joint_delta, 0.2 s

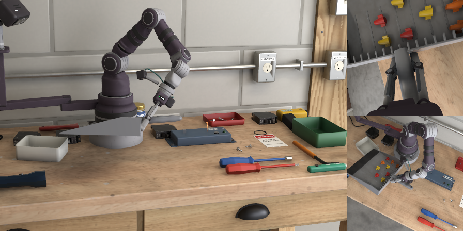R joints -53 36 -12 109 42 46 117, 239 34 121, 18 -60 -78, -94 12 -31, 20. Camera 1731 -300 608, -92 26 -29, 27 96 2

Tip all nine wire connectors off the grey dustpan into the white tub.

R492452494578531453545480
